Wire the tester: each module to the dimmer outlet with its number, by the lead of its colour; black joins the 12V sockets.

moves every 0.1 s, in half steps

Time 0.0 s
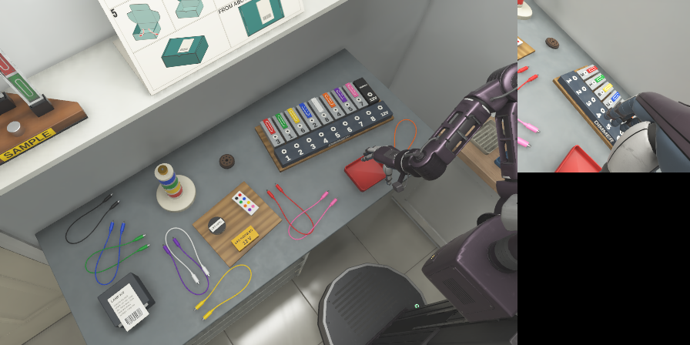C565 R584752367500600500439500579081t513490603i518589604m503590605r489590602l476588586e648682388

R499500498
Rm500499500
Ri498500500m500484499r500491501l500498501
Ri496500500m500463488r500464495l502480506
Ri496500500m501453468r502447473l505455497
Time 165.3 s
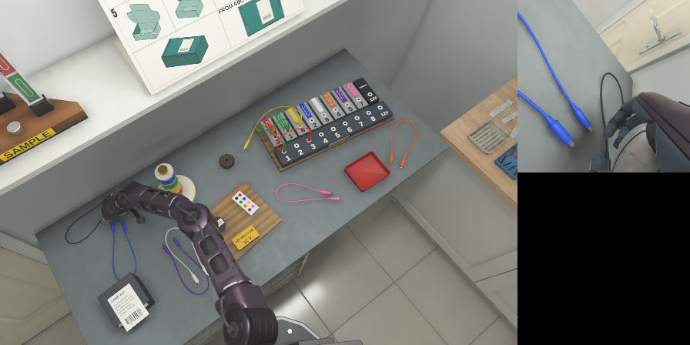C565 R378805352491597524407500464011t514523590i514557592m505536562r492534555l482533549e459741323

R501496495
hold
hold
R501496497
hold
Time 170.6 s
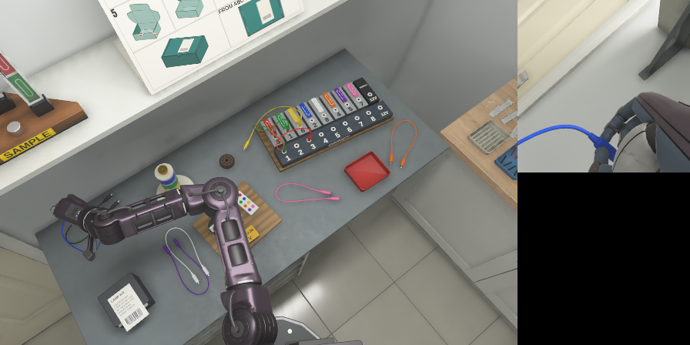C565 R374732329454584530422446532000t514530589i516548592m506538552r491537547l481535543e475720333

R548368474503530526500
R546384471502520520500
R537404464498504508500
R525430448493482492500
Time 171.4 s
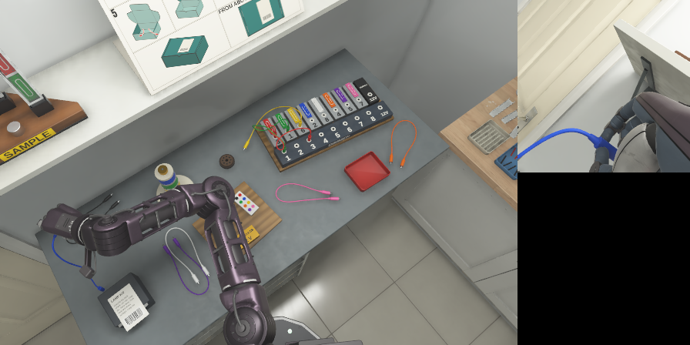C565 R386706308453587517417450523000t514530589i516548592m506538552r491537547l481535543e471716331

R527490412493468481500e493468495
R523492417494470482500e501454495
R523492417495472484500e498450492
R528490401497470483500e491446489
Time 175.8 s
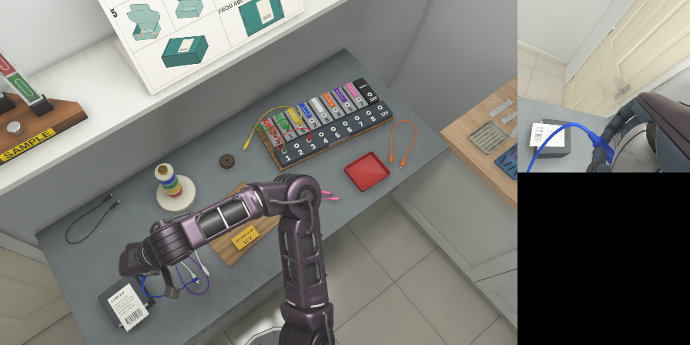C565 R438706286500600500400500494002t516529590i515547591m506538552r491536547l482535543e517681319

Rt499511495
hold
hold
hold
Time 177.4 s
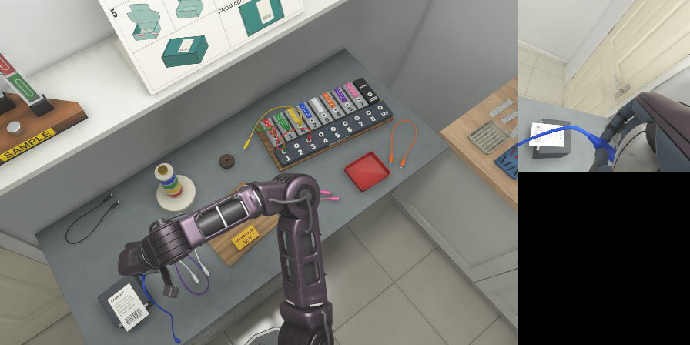C565 R437706286500600500400500493002t514529590i515548591m506538552r491536547l482535543e517681319

R493496508501514513500
R484494523501526525500
R470492540502536536500
R452492565505544544500
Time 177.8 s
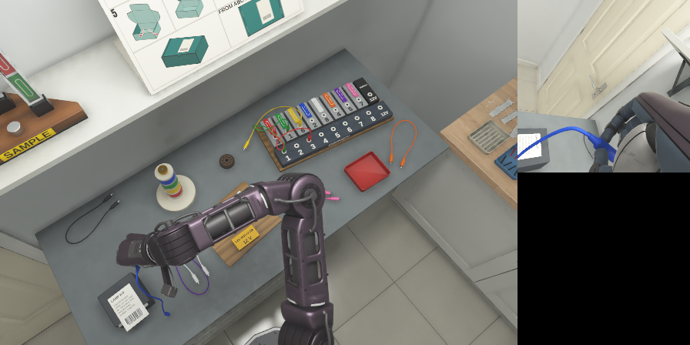C565 R433705292483599503402483511002t514529590i515548591m506538552r491536547l482535543e520682320

R436494584509546548500
R421498599513548546500t502513494i503486491e486516508
R414502606516548546500t503516492i504484489e470514504
R414504603519548544500t503518490i504482487
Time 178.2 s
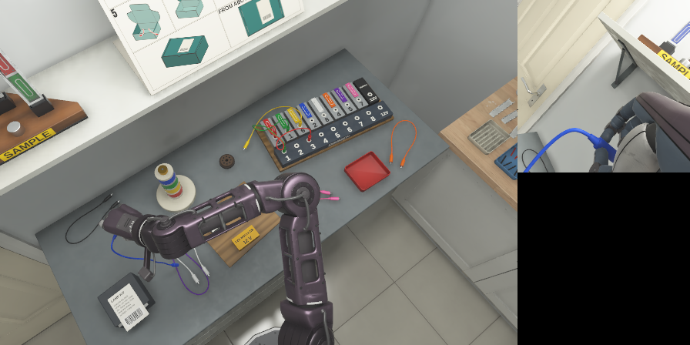C565 R418704311458589519419454537001t514529590i515548592m506538552r491536547l482535543e518685321

R421508595523550544500t504520488i505481484
R434510578528548539500t504522486i505479482
R448512558528546537500t505523485i506478481
R468508533523534528500
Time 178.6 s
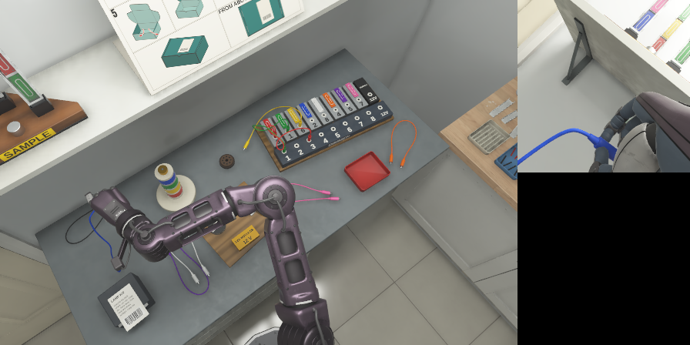C565 R406706326448572546446431548000t514530590i515548592m506538552r491536547l482535543e506689321

R483506515517524520500t504522485
R495500503509512511500t503520487i505479482
R500500500t503516491i504482487m500500499r500500499l500500499
Rt502511494i503486490r500501498
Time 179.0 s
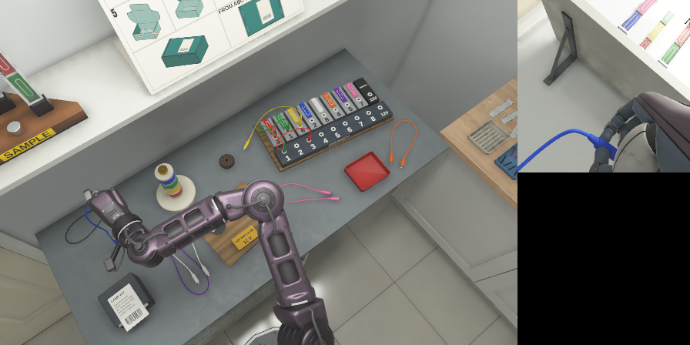C565 R404706328447566554454425548000t514530590i516548592m506538552r491536547l482535543e501690320

Rt502509496i502488492r500500499
hold
Rm500500501l500500501
hold
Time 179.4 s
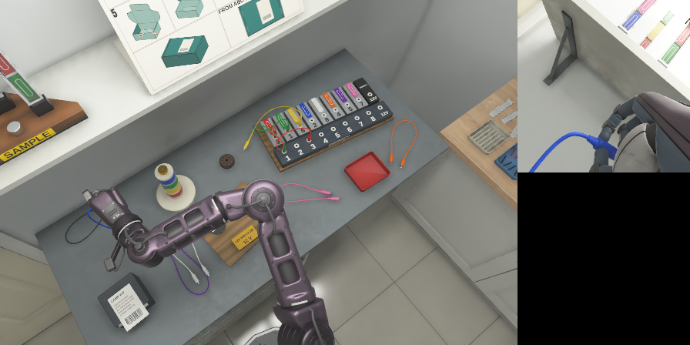C565 R404706328447566554454425547001t514529590i517547592m506538552r492536546l481535542e501690320

hold
hold
hold
hold
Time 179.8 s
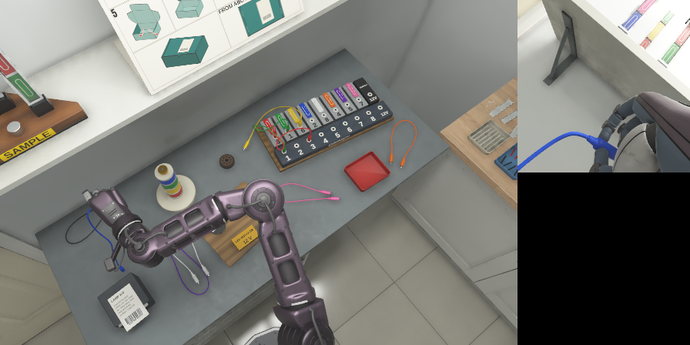C565 R404706328448566554454425547001t513529590i517547592m506538552r492536546l481535542e501690320

R495510503e497498499
R489526513
R478554529t504510496r500500501
R470578543
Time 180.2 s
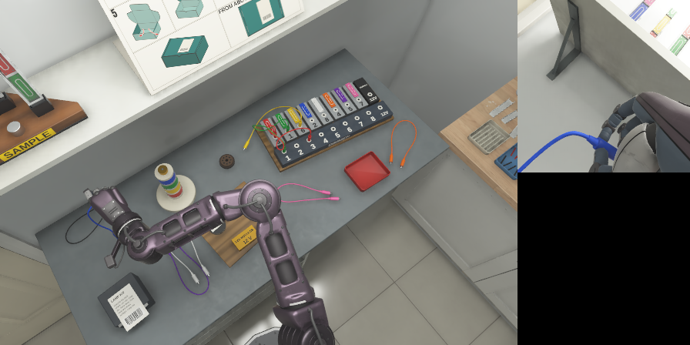C565 R402713332448566554454425547001t514529590i517547592m506538552r492536547l481535543e500692321

R477592553e485548511
R497592555t503512494i501487491e501546513
R536578553498504497500t502511494i501488491
R567566551494508494500t502511495i501489492
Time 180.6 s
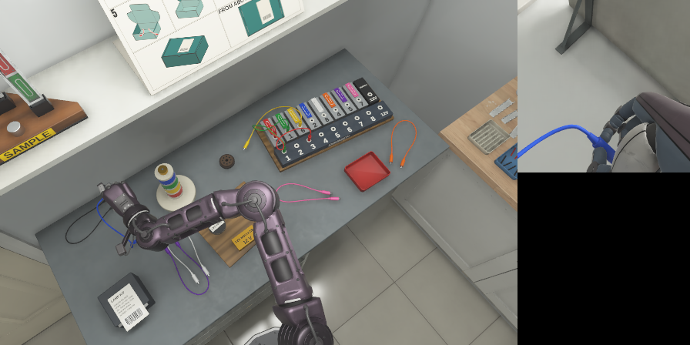C565 R403729343449567554454426549002t515529590i516547591m506538552r492536547l481535543e499701323

R584544548486516487500
R588530548476526482500
R586522545466534478500t501512494i502488491e543490507
R585528546462540474500t502515493i503486490e534486503
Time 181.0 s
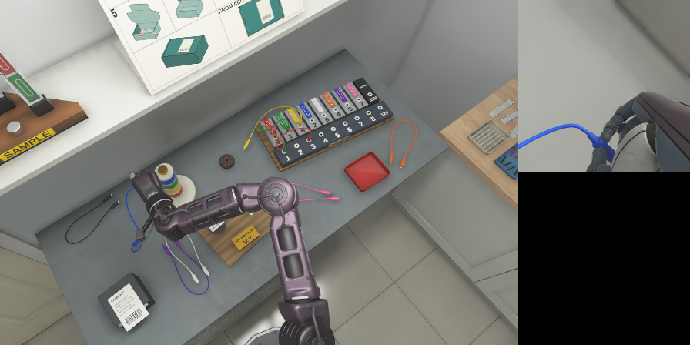C565 R420736352466580549456441568002t516529590i516547591m506538552r492536547l481535543e510703326

R585540546460542475500t502517491i503484488e530494503
R587556549456542477500t503519489i504482486e528504504
R586574547457540481500t503521487i505480484e525516506
R583592547459538485500t503523484i505479481e520524507
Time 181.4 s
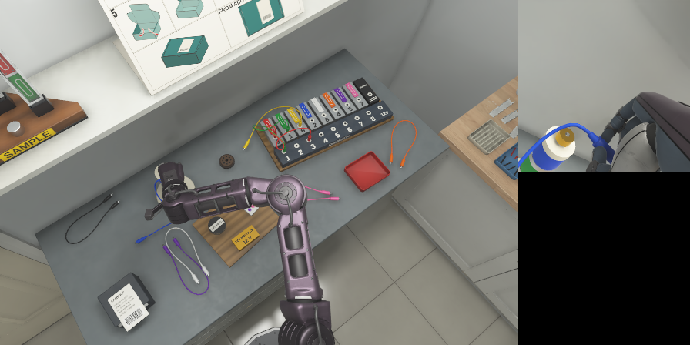C565 R435746360487594533469465588001t516529590i515547591m506538552r492536547l481535543e515703327

R574608540462534487500t503523485e511532507
R565618536466532490500t502521486i505480483e510534506
R555628530471526494500e499538505
R545636525476522495500t503522485i506478481
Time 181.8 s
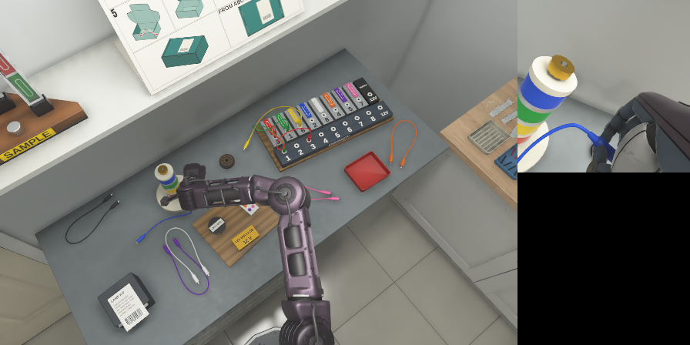C565 R449771367499600510488490599000t516530590i516547591m506538552r492536547l481535543e517709328

R533640518483516498500
R526640513487512498500
R518640508491508501500
R514634504493506500500
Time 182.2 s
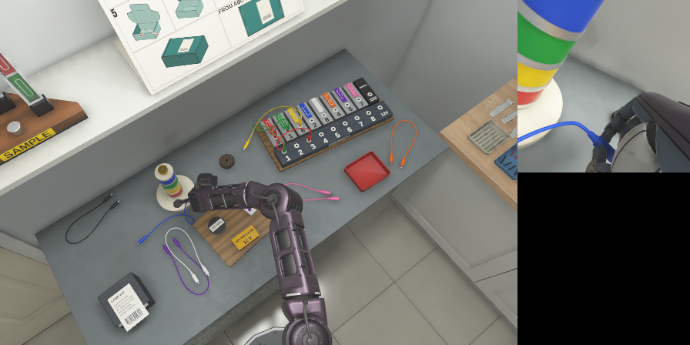C565 R453798370500600501496499600000t517530590i515547591m506538552r492536547l481535543e512719328

R510616501
R506592499498502501500
R502560499
R501534497
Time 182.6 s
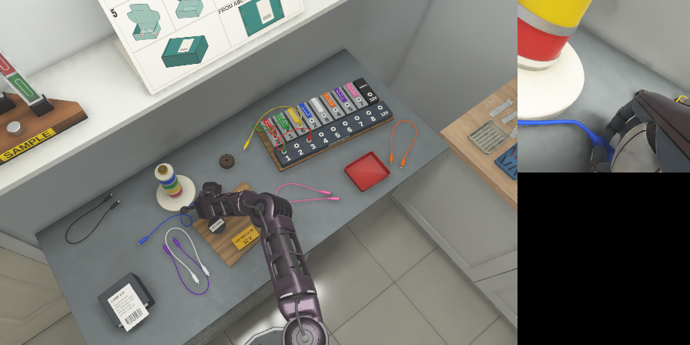C565 R454815370500600500497500600000t517530590i515547591m506538552r492536547l481535543e506729326

R501512497t501518489i505481485r500500499
Rt500514493i504485489m500500499r500501499l500500499
Rt499509496i502488492
hold
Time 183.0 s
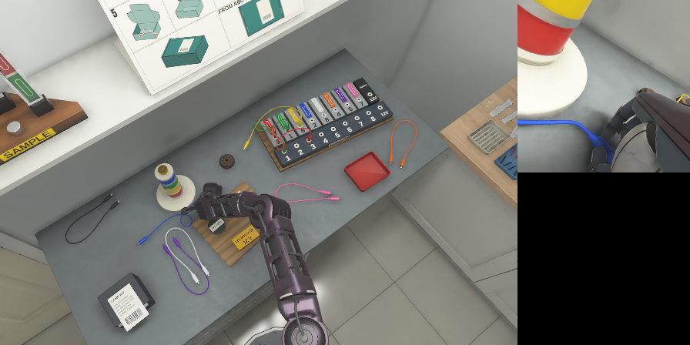C565 R454816370500600500497500600001t516529590i516547591m506538552r492537546l481535542e506730326

Rl501500500
hold
hold
hold
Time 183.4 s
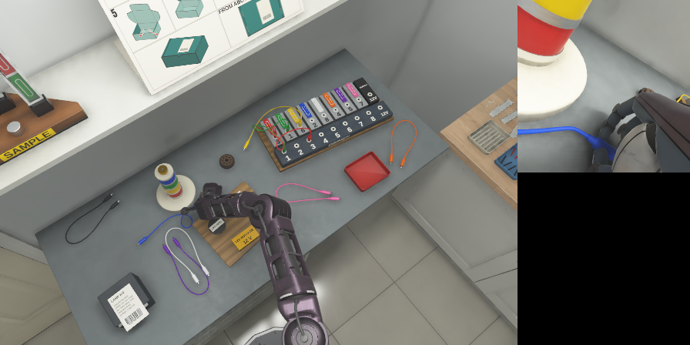C565 R454816370500600500497500600001t514529590i518547591m506538552r492537546l482535542e506730326

hold
Rt501505498i499494496
Rt501500500i500499500
Rt500498500i500502500
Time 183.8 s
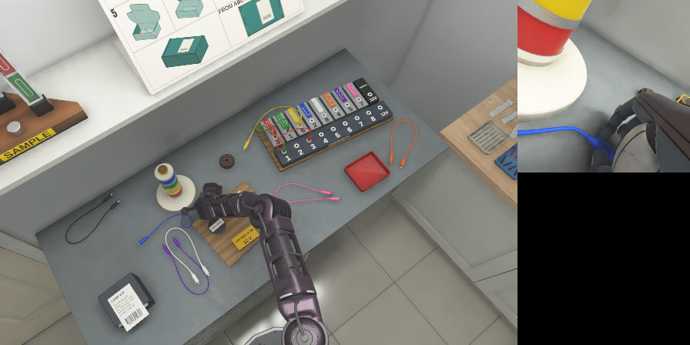C565 R454816370500600500497500600003t514528590i517548592m506538552r492537546l482535542e506730326

Rt500496500i501504500
Rt499493500i500508500m500499503r500499502l500499501
Rt500494500i499508499m500499505l500499502
Rt500498500i498505500m500500506r500498503l501498505
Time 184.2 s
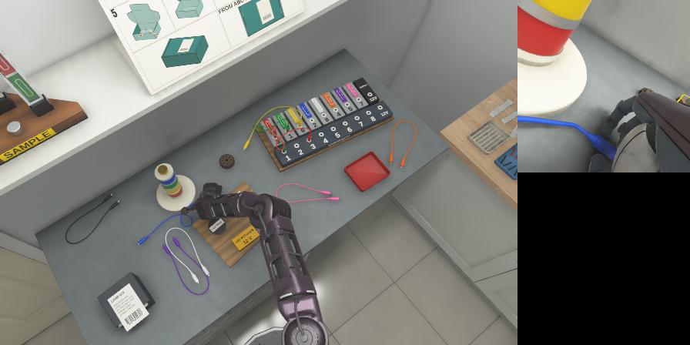C565 R454816370500600500497500600013t514522590i517556591m506537555r492536548l482534543e506730326

Rm500500505r500499504l500499503
R501496497i498500500m500500505r500499503l500500504
Rm500499504r500498503l500499503
Rr500498503l501499503
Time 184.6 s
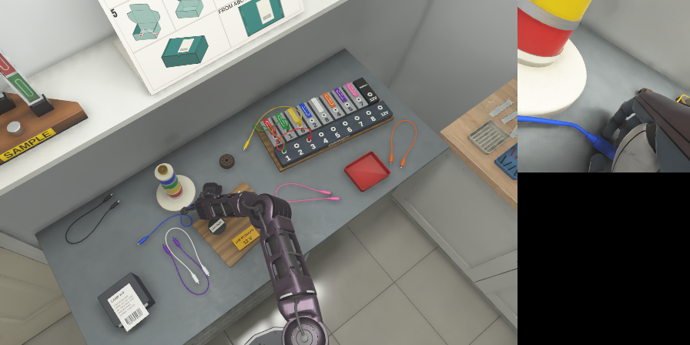C565 R454815370500600500497500600012t514522590i515557591m506537561r492534552l482533548e506730326

Rr500499503
R501492497m500500501l500500501
R501482497
R499464498r500500501
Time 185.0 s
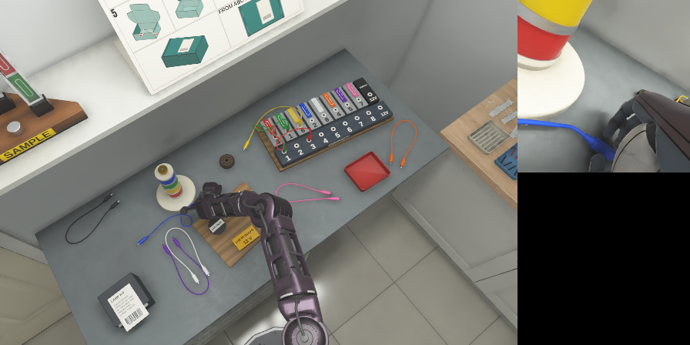C565 R454814370500600500497500600012t514522590i514557591m506536562r492533555l482533550e506730326

R501444497
R501436497
R501440497
R501432497
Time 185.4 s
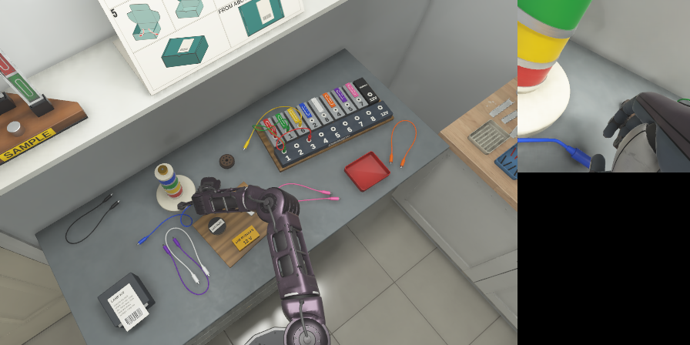C565 R454803370500600500497500600012t514522590i514557591m506537562r492533555l482533550e511724328

R498406497e532456507
R494376494500498500500e535448505
R489360490500494500500e536444502
R477360481499490503500
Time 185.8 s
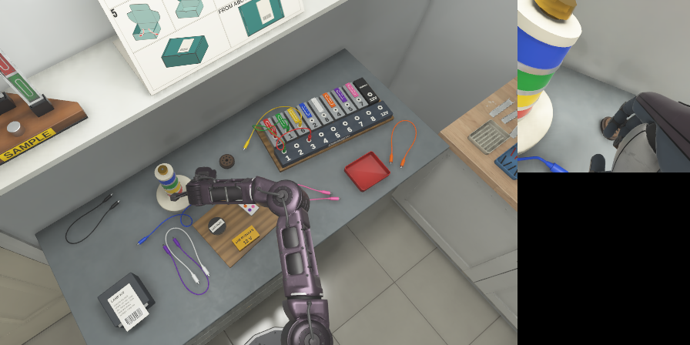C565 R453780369499600500495500600012t514522590i514557591m506537562r492533555l482533550e517716329

R462366471500484504500
R441382458499478505500
R422400446498470508500
R404432435497464511500e458470492
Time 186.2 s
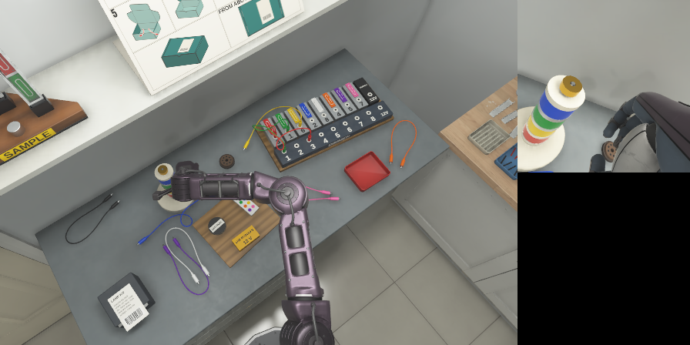C565 R441759361495600499479500598012t514522590i514557591m506537562r492533555l482533550e517709328

R394466425495460512500
R391506425495460512500
R395542427495460512500
R404576435495464512500
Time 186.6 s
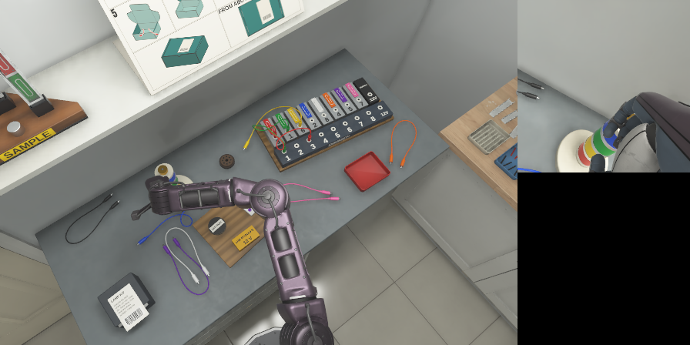C565 R423759350489599494458501591012t514522590i514557591m506537562r492533555l482533550e506707326

R419600445494468510500e442542488
R436620454496474509500e444554487
R451632464497480506500e447560485
R466638474499486505500
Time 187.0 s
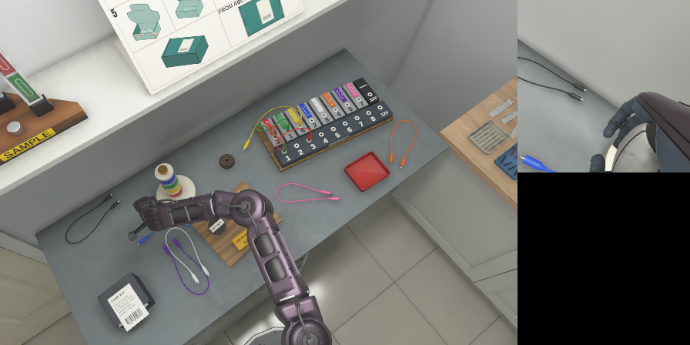C565 R409783340486598489441501581012t514522590i514557591m506537562r492533555l482533550e495716324

R477638481498490504500
R488618488
R495588491
R500550496501500502500
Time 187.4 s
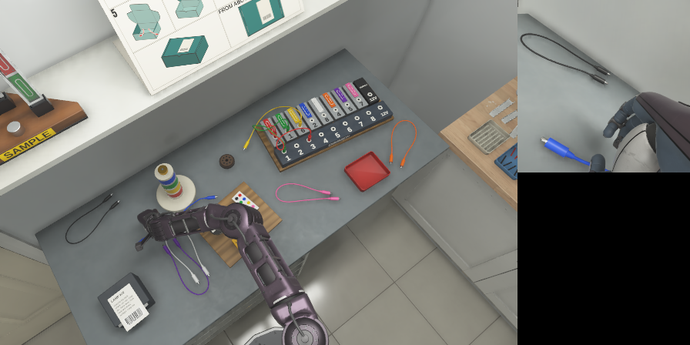C565 R406803338485598487438501579012t514522590i514557591m506537562r492533555l482533550e488729320

R501520497
hold
hold
hold
R490514487495496507500
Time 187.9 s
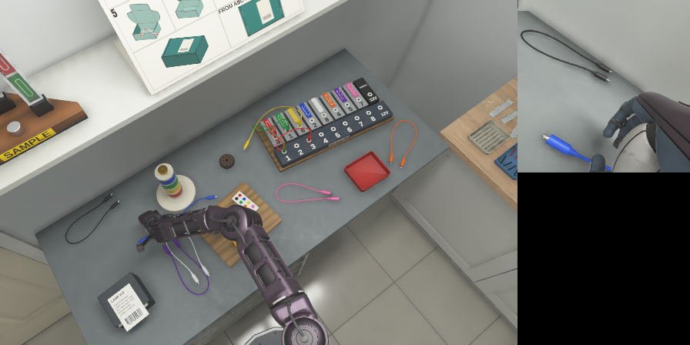C565 R406805338484598487438500579012t514522590i514557591m506537562r492533555l482533550e487731319

R478530478488494516500
R469546472483492522500e480538482
R470548473483494522500e478540478
R482542481489496513500e483536480
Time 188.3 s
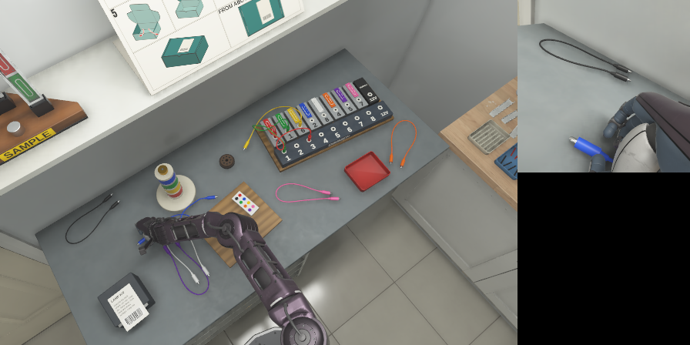C565 R400813333473593477435500576012t514522590i514557591m506537562r492533555l482533550e485736316

R494532490
R500516496
hold
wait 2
Rt500505500i500495500
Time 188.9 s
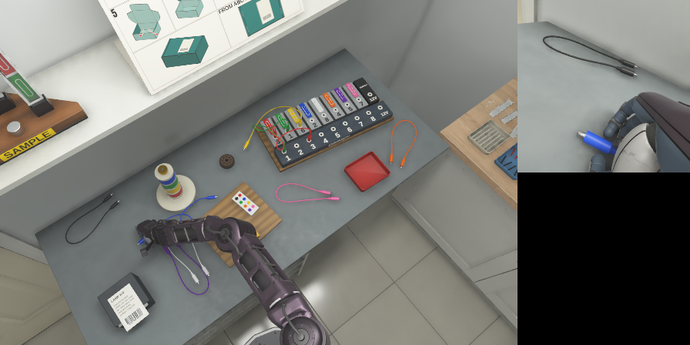C565 R400816333472593476435500576012t514522590i514557591m506537562r492533555l482533550e483740314

hold
hold
Ri500495500
Rt500501500
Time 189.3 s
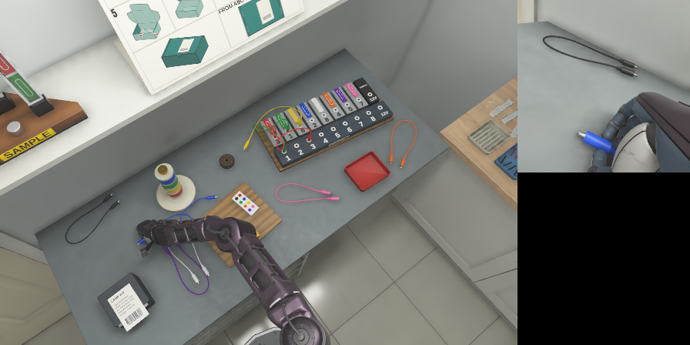C565 R399816333472593476435500576005t514527590i515551592m506537562r492533555l482533550e483740314

Rt500501500i500495500
Rt500498500i500499500
Rt500501499i500498499m500500499
Rt501504498i501496497m500500497r500501498l501501498
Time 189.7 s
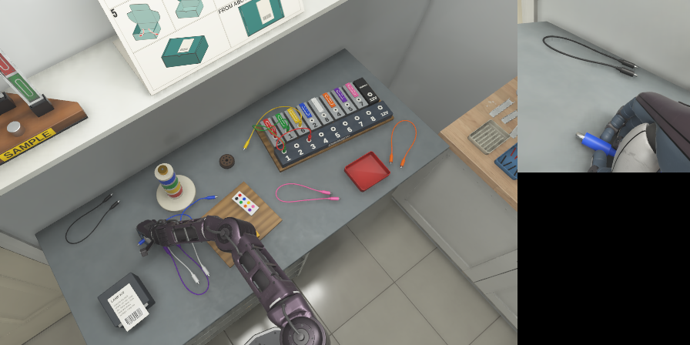C565 R399816333472593476435500576004t514526590i515549592m506537562r492533555l482533550e483740314

Rt501506497i501494496r500500497
Ri501495497m500500497
Rt501506498i501494498m500500497r500500498l500500498
R501496497r500500498
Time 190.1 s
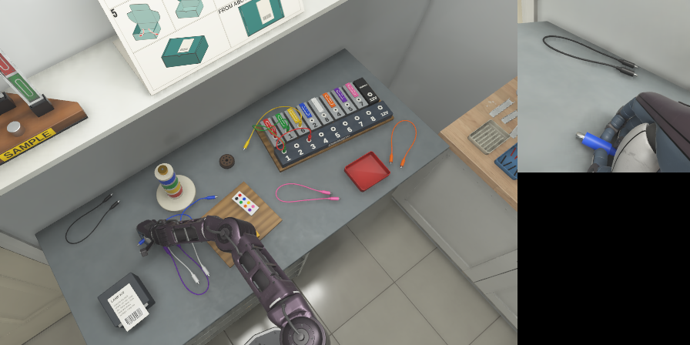C565 R399816333472593476435500576002t515528589i516547591m506537558r492533552l482534547e483740314

R501492497m500500497r500500498l500500498
R501486497t500507497r500500498l500500498
R501482497
R501484497i501494497m500500498r500500498l500501498
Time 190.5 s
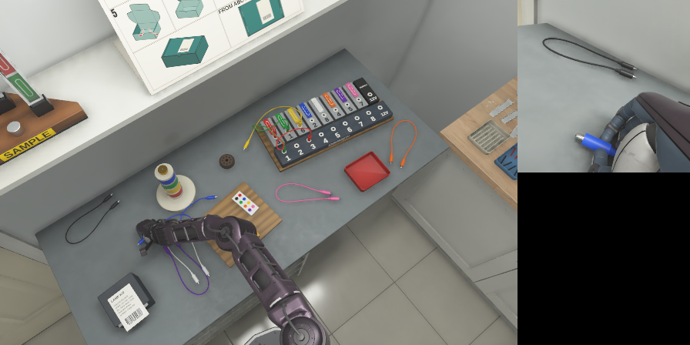C565 R399814333472593476435500576002t514528590i515547591m506537555r492533550l482534545e484739315

hold
hold
Rt501506498m500501499r500501499l500501499
hold
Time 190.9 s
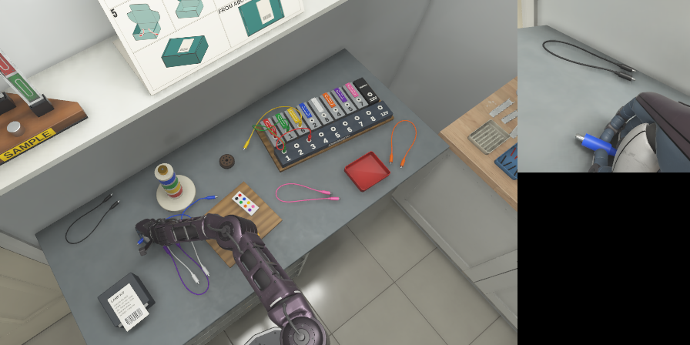C565 R399813333472593476435500576002t514528590i515547591m506537554r492534548l482535543e484739315

R502496496t502509496i502492495
R502480496504496495500t503517491i503485490m500500501r499502500l500499501
R503456498510490489500t504524484i505479483
R503416498521480481500i504479483m499500500l501500500
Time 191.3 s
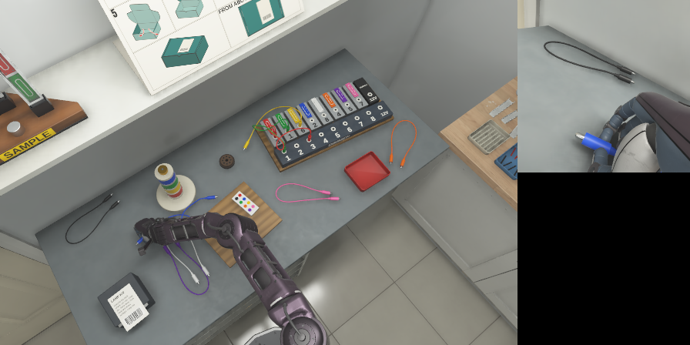C565 R400810333475594478433500574001t515529590i516547591m506538554r491536548l482534544e484736316

R509382499531472473500t504524484i505478483m500500499r500501499l500501499e502406520
R515356503539466468500e508388518
R524348505543464466500i505478482e514390513
R533348509544464468500e524396509
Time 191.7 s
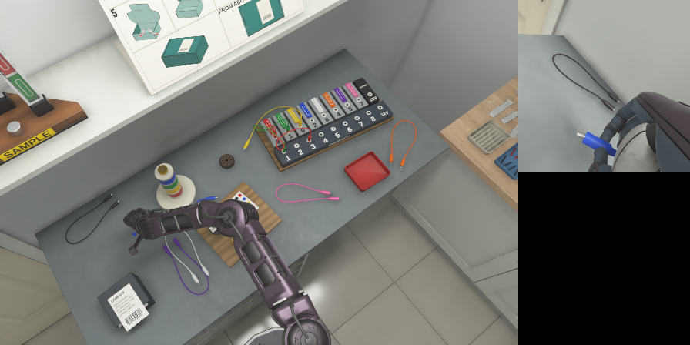C565 R403787334496600497419498559000t514529590i516547592m506537553r492536547l481535543e486717320

R539350512546464471500
R548352514548464474500
R554356517547466477500
R560360520546466480500
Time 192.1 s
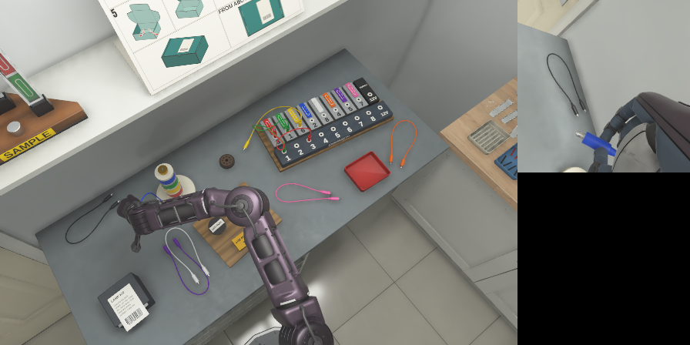C565 R411759338510596528408498539000t514529590i516547592m506537553r492536547l481535543e494701321

R565364524547468482500
R572368528546468484500
R577370529547470489500
R582374533546470492500
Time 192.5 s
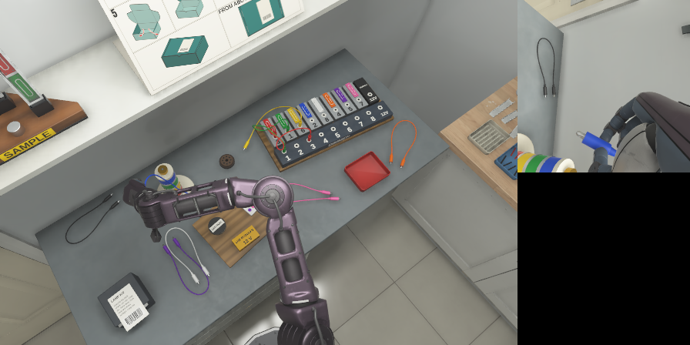C565 R424734345510582557402499518000t514529590i516547592m506537553r492536547l481535543e509693323

R585378534545470494500
R580384530544468495500
R567394519540464497500
R532414491535458500500
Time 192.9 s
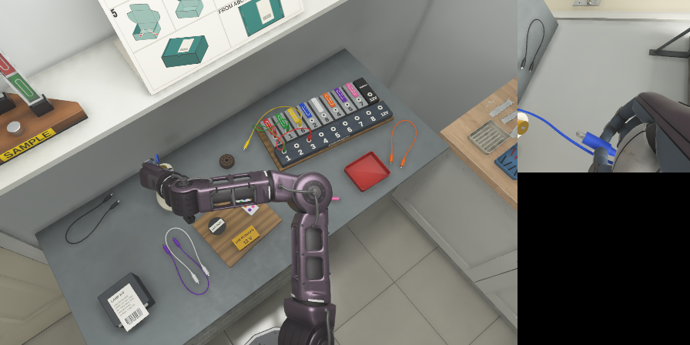C565 R438712351497563578400499497000t514529590i516547592m506537553r492536547l481535543e528694325

R493434460530450503500
R452458426526442505500e508496498
R429474407523438507500e492490498
R427492406518438508500e486492499
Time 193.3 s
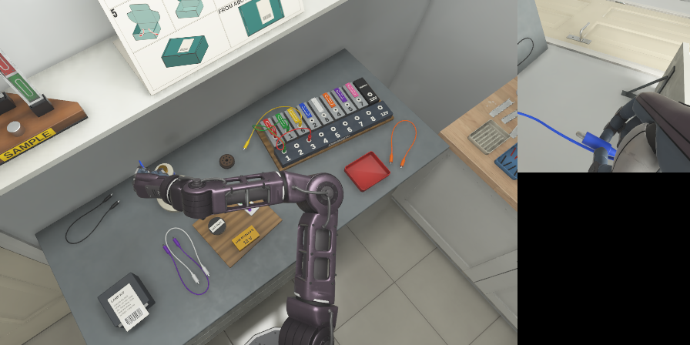C565 R432702341467547581407500462000t514529590i516547592m506537553r492536547l481535543e531694325

R438504418517442509500
R459510445512456509500
R477510469508470507500
R490506487502484503500
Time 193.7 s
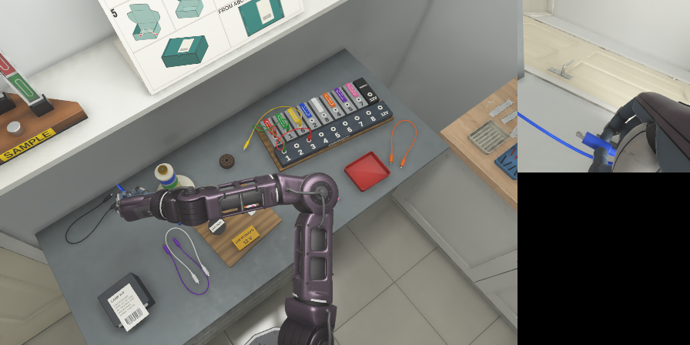C565 R422702329441538571423500436000t514529590i516547592m506537553r492536547l481535543e529695325

hold
R500500496
hold
hold
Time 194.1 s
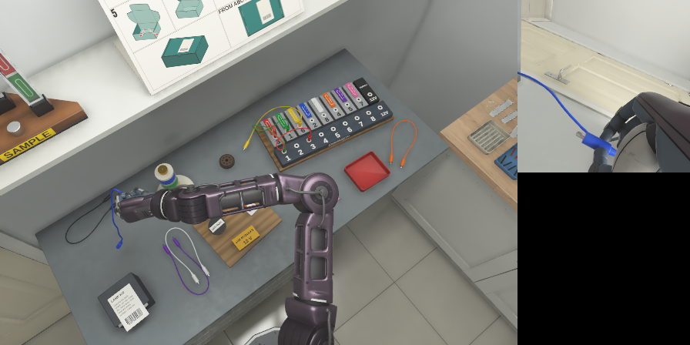C565 R422703329439538569425500434000t514529590i516547592m506537553r492536547l481535543e530695325

hold
hold
hold
hold
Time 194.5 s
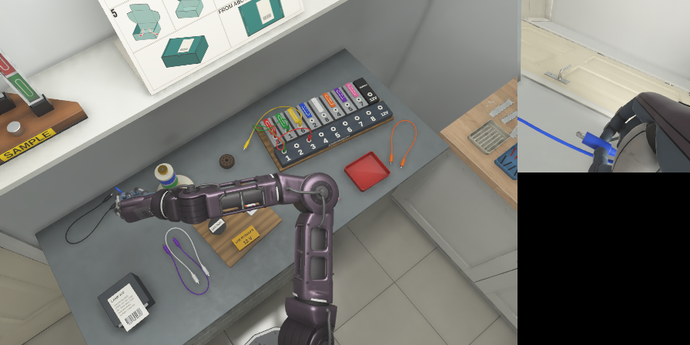C565 R422703329439538569425500434000t514529590i516547592m506537553r492536547l481535543e530695325

hold
B498497496
B492490488
B485480476
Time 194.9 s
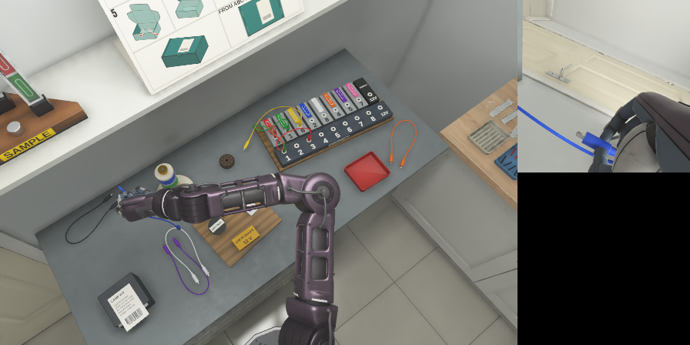C565 R424703330440538570424500435000t514529590i516547592m506537553r492536547l481535543e533695326

R510498501501500502500 B477470463
B471462452
B464455444
B460451438
